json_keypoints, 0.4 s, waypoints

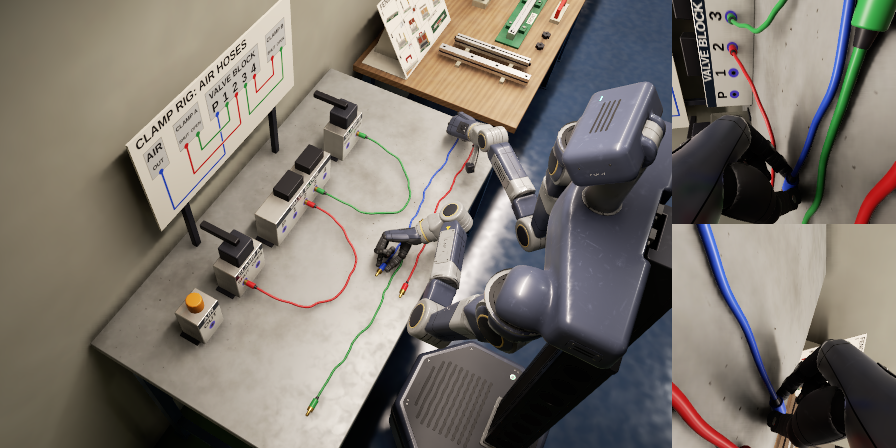R 414 -579 13, 1 -71 -70, 100 0 1, 3, tips 14 35 125, 15 62 126, 6 44 74, -10 40 66, -21 39 60. L 407 -10 13, 7 71 -71, -100 9 -1, 4, tips 14 -33 125, 15 -60 127, 6 -44 74, -10 -40 66, -21 -39 59. Base. Camera 151 768 1357, 27 -51 -82, -87 -49 2
{"right": {"points": [412.8, -493.6, 97.4, 402.3, -578.9, 12.9, 425.4, -578.8, 13.1], "thumb": [14.4, 34.7, 125.1], "index": [15.2, 61.9, 126.5], "middle": [6.3, 43.7, 74.5], "ring": [-10.3, 40.0, 65.9], "little": [-21.5, 39.0, 60.0]}, "left": {"points": [398.7, -95.0, 97.9, 395.4, -9.2, 13.2, 418.8, -11.4, 13.4], "thumb": [14.5, -33.5, 125.0], "index": [15.2, -60.4, 127.2], "middle": [6.3, -43.7, 73.8], "ring": [-9.6, -40.0, 65.7], "little": [-21.0, -39.4, 59.4]}, "base": [0.0, 0.0, 0.000]}

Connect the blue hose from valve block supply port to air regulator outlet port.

{"right": {"points": [411.8, -494.7, 97.7, 402.4, -579.7, 12.9, 422.4, -579.6, 13.0], "thumb": [17.4, 54.9, 117.0], "index": [19.2, 41.0, 117.7], "middle": [6.3, 43.7, 71.5], "ring": [-10.3, 40.0, 62.9], "little": [-20.5, 39.0, 57.0]}, "left": {"points": [398.3, -94.5, 97.5, 396.1, -8.9, 12.8, 416.0, -10.7, 12.8], "thumb": [16.8, -53.4, 117.8], "index": [19.5, -36.9, 117.9], "middle": [6.3, -43.7, 70.8], "ring": [-9.6, -40.0, 62.7], "little": [-21.0, -39.5, 56.0]}}
